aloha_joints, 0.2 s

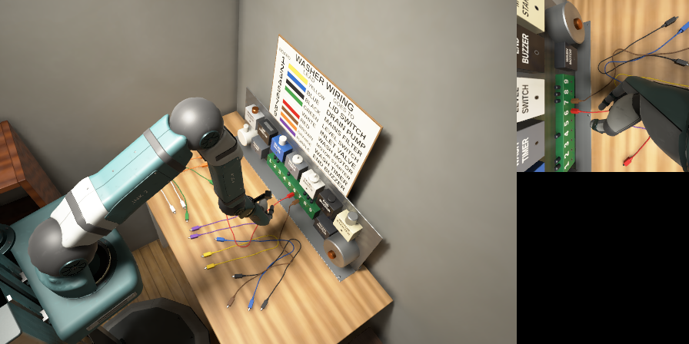R joints 7 55 118 -29 135, 600 -53 147, 85 32 -40, -18 -55 -82, 13, tips 15 27 124, 15 66 126, 6 44 74. Torso joints 860. Base. Camera 110 -425 1134, 44 40 -80, 73 -68 7
[0.124, 0.963, 2.058, -0.499, 2.351, 0.14, 0.015, 0.027, 0.124, 0.015, 0.066, 0.126, 0.006, 0.044, 0.074, 0.860, 0.000, 0.000, 0.000]

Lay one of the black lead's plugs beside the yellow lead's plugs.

[0.220, 0.935, 2.182, -0.624, 2.084, 0.16, 0.015, 0.025, 0.124, 0.015, 0.067, 0.126, 0.006, 0.044, 0.075, 0.860, 0.000, 0.000, 0.000]
